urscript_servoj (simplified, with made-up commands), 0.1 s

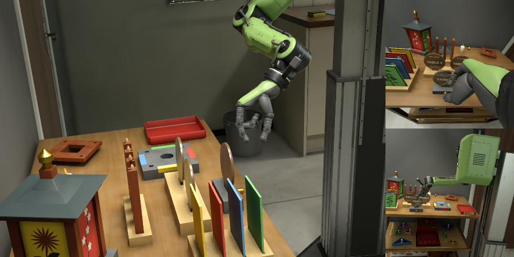R joints -20 46 112 -82 129, 377 -469 158, 45 -3 -89, -15 -99 -4, 14, tips 15 26 124, 15 67 126, 6 44 75, -10 40 66. Torso joints 862. Camera 1460 -637 603, -93 2 -36, 4 100 -6
servoj([-0.3530, 0.8031, 1.9555, -1.4248, 2.2456])
rq_move(218)
set_thumb([0.015, 0.026, 0.124])
set_index([0.015, 0.067, 0.126])
set_middle([0.006, 0.044, 0.075])
set_ring([-0.010, 0.040, 0.066])
set_torso([0.862])

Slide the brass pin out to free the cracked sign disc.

servoj([-0.2735, 0.7333, 1.8857, -1.5193, 2.2935])
set_ring([-0.010, 0.040, 0.067])
